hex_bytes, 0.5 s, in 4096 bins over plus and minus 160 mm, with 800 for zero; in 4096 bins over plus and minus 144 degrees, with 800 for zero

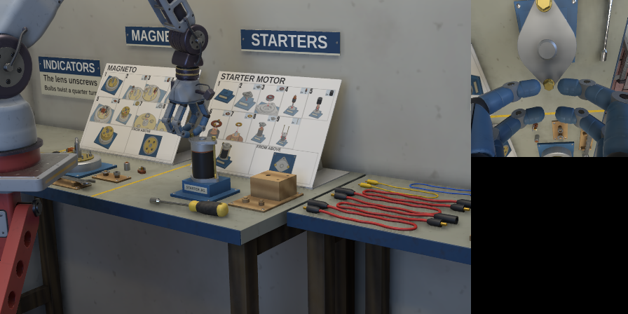R -143 423 1972, -8 99 7, -66 0 -76, 18, tips 18 -17 131, 18 17 131, -18 14 130, -18 -14 130. Base. Camera 573, -1 24 97, 100 4 0

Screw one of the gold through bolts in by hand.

81D8677FD7D9800681DEE8008047F480080080080080F80C8007F680C800800800
